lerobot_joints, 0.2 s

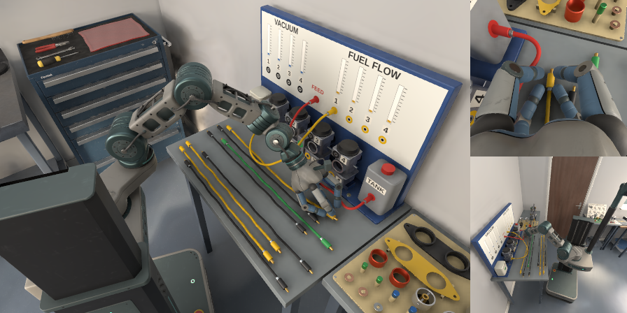R joints 48 55 47 87 30 8 164, -116 -649 33, -60 -40 -70, 1 86 -50, 27, tips 0 -23 157, 24 0 158, 0 23 157, -24 0 158. Torso joints 549. Base. Camera -591 -282 800, 70 -14 -70, -26 -96 -7
{"j1.pos": 47.6, "j2.pos": 55.0, "j3.pos": 47.4, "j4.pos": 86.7, "j5.pos": 29.9, "j6.pos": 7.8, "j7.pos": 163.6, "grip.pos": 17, "thumb_x.pos": 0.0, "thumb_y.pos": -22.9, "thumb_z.pos": 157.1, "index_x.pos": 23.5, "index_y.pos": 0.0, "index_z.pos": 157.7, "middle_x.pos": 0.0, "middle_y.pos": 23.4, "middle_z.pos": 157.2, "ring_x.pos": -23.6, "ring_y.pos": 0.0, "ring_z.pos": 157.6, "t1.pos": 549.2, "forward.pos": 0.0, "left.pos": 0.0, "turn_left.pos": 0.0}

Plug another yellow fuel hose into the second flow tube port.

{"j1.pos": 47.0, "j2.pos": 55.4, "j3.pos": 48.5, "j4.pos": 87.4, "j5.pos": 30.0, "j6.pos": 6.4, "j7.pos": 164.7, "grip.pos": 19, "thumb_x.pos": 0.0, "thumb_y.pos": -25.7, "thumb_z.pos": 159.0, "index_x.pos": 23.6, "index_y.pos": 0.0, "index_z.pos": 157.7, "middle_x.pos": 0.0, "middle_y.pos": 23.9, "middle_z.pos": 157.4, "ring_x.pos": -23.1, "ring_y.pos": 0.0, "ring_z.pos": 157.7, "t1.pos": 549.2, "forward.pos": 0.0, "left.pos": 0.0, "turn_left.pos": 0.0}
